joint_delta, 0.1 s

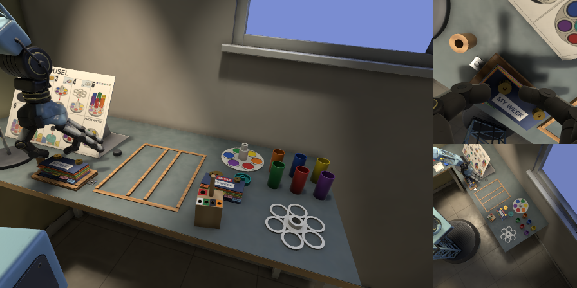R joints -44 50 -29 108 42 31 52, 647 233 861, 2 -2 -100, 43 -90 2, 37, tips 0 -31 158, 30 124 158, 0 29 160, -30 124 157. Torso joints 581. Camera 55 -239 1268, 88 -4 -48, 1 -100 9

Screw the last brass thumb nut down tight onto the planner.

R480473473510489524508508t500497500i500501499m500503500r500500500
